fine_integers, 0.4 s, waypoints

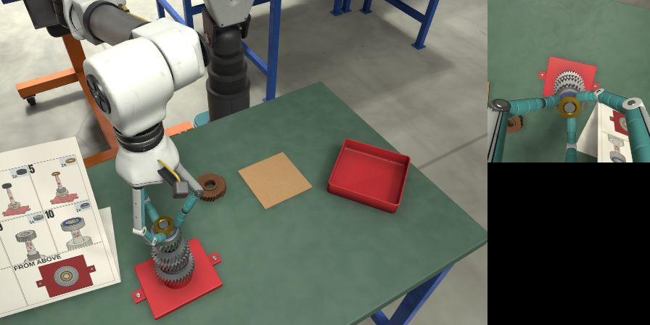R 724 -454 189, 0 0 -100, -27 -96 0, 27, tips 0 -19 199, 20 7 199, -14 13 199. Base. Camera 1122 -508 765, -59 30 -75, 46 89 -1
72351,-45384,18866,31096,-4345,-9,2721,0,-1918,19908,2005,650,19910,-1447,1346,19894,0,0,0

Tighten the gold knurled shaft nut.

72447,-45447,18969,30370,-8038,-34,2658,0,-2072,19905,2054,776,19952,-1589,1316,19900,-8,36,-1
